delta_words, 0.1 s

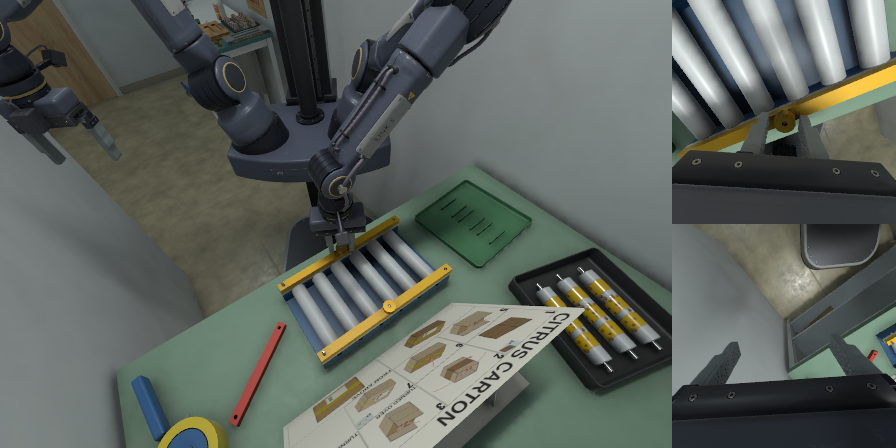R -522 325 473, 0 100 0, 100 0 -1, 110. L -42 575 399, 0 100 0, -100 0 -6, 36. Base. Camera 1454, -7 78 63, 100 9 0

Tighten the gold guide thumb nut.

R right 0 L down 1 ccw 8 B500500500
